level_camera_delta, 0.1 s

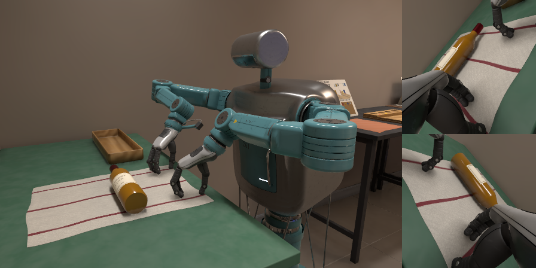R -130 350 935, -1 100 -1, -67 -1 -74, 44, tips 15 17 124, 21 76 125, 4 76 125. L -29 349 748, -2 100 0, 99 2 13, 43, tips 15 -18 124, 21 -76 125, 4 -76 125. Base. Camera 365, 0 24 97, 100 0 0

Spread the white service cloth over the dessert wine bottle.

R498503498500500500491t500505500i500496500m500496500 L496503499500500500490t501495500i500505500m499505500 B500500500
